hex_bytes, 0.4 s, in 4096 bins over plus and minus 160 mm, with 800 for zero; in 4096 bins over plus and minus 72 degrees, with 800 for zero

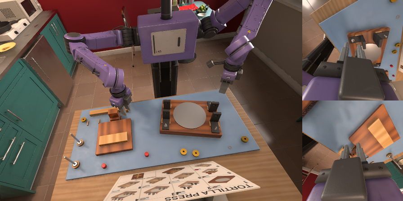R -176 569 436, 0 100 0, -47 0 -88, 24. L 303 531 508, 0 100 0, -46 0 -89, 26. Base. Camera 709, -7 76 65, 100 9 0

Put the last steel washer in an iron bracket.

7FB802802800800800BEF7FC803802800800800B998008006D6
